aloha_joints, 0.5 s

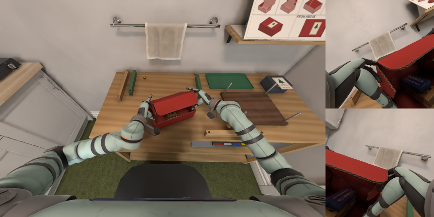R joints 14 39 -17 111 70 -33 18, 494 -145 134, 31 66 -69, 82 19 54, 74, tips 9 -18 100, 16 95 102, 4 42 102. L joints 30 36 -59 131 -1 -91 119, 427 54 138, 56 -34 -75, -83 -17 -54, 78, tips 10 17 101, 20 -102 98, 4 -45 103. Torso joints 286. Base. Head 0 50. Camera 110 0 584, 58 0 -82, 0 -100 0
[0.515, 0.631, -1.030, 2.290, -0.014, -1.589, 2.078, 0.96, 0.010, 0.017, 0.101, 0.020, -0.102, 0.098, 0.004, -0.045, 0.103, 0.240, 0.681, -0.301, 1.944, 1.219, -0.572, 0.308, 0.92, 0.009, -0.018, 0.100, 0.016, 0.095, 0.102, 0.004, 0.042, 0.102, 0.286, 0.000, 0.000, 0.000, 0.002, 0.874]

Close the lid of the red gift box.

[0.492, 0.618, -1.058, 2.277, -0.063, -1.580, 2.089, 0.98, 0.010, 0.017, 0.101, 0.020, -0.104, 0.097, 0.004, -0.048, 0.104, 0.208, 0.709, -0.311, 1.964, 1.225, -0.600, 0.330, 0.91, 0.009, -0.018, 0.100, 0.017, 0.093, 0.102, 0.004, 0.043, 0.103, 0.286, 0.000, 0.000, 0.000, 0.001, 0.874]
